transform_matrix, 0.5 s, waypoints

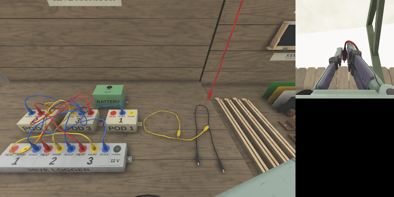R 610 -164 837, 70 13 70, 18 -98 0, 11. Base. Head 0 40. Camera 241 0 503, 77 0 -64, 0 -100 0
matrix: -0.693 0.177 0.698 0.610 -0.125 -0.984 0.125 -0.164 0.710 0.000 0.705 0.837; gripper: 0.011
base: 0.000 0.000 0.000
head: 0.000 0.700

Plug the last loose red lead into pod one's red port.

matrix: -0.687 0.184 0.703 0.610 -0.138 -0.983 0.123 -0.164 0.713 -0.012 0.701 0.837; gripper: 0.000
